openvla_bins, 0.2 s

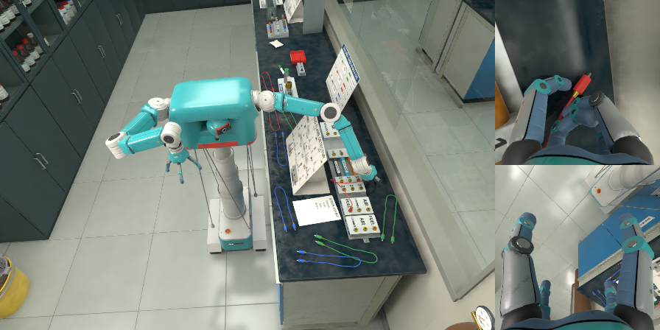R -283 17 1419, 8 66 74, 100 -8 -5, 126, tips 0 -73 123, 72 0 123, 0 72 123, -72 0 123. L 666 64 1700, 57 31 77, 57 -82 -9, 0, tips 0 -15 99, 20 0 123, 0 16 75, -20 0 123. Base. Camera 2226, -8 -66 -74

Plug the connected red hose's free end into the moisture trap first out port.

128 128 128 128 128 128 255 128 128 128 128 128 128 128 128 128 128 128 128 128 129 128 128 128 128 0 128 128 128 128 128 128 128 128 128 128 128 128 128 128 128
